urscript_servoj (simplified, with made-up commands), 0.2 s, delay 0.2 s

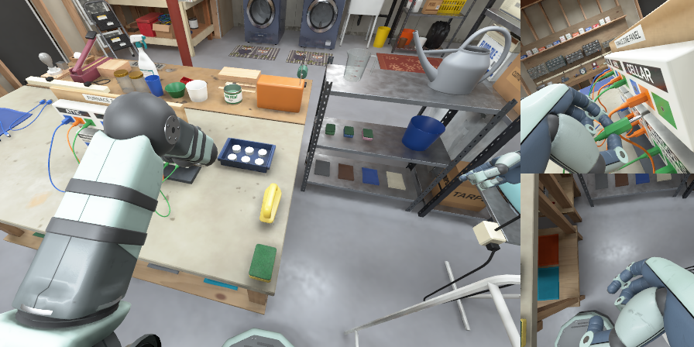R joints 161 23 -29 91 -35 -60 51, 465 -334 348, -20 79 -58, 59 -38 -72, 20, tips 14 17 90, 14 62 91, 5 37 63, -8 34 55. L joints 119 0 0 88 60 9 84, 600 426 199, 52 38 -77, 5 -91 -42, 3, tips 14 -27 91, 15 -47 92, 6 -38 53, -9 -36 48. Torso joints 828. Base. Head 10 49. Camera 132 12 678, 65 11 -75, 17 -99 0
right: servoj([2.8023, 0.4070, -0.4980, 1.5933, -0.6080, -1.0410, 0.8974])
right: rq_move(192)
right: set_thumb([0.014, 0.017, 0.090])
right: set_index([0.014, 0.062, 0.091])
right: set_middle([0.005, 0.037, 0.063])
right: set_ring([-0.008, 0.034, 0.055])
left: servoj([2.0703, -0.0023, 0.0020, 1.5367, 1.0389, 0.1487, 1.4665])
left: rq_move(245)
left: set_thumb([0.014, -0.027, 0.091])
left: set_index([0.015, -0.047, 0.092])
left: set_middle([0.006, -0.038, 0.053])
left: set_ring([-0.009, -0.036, 0.048])
set_torso([0.828])
set_base([0.000, 0.000, 0.0000])
set_head([0.1679, 0.8510])

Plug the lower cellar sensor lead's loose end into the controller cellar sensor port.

right: rq_move(191)
left: rq_move(255)
left: set_thumb([0.015, -0.033, 0.089])
left: set_index([0.016, -0.042, 0.089])
left: set_middle([0.006, -0.038, 0.054])
left: set_ring([-0.009, -0.036, 0.047])
set_base([0.000, 0.000, -0.0005])
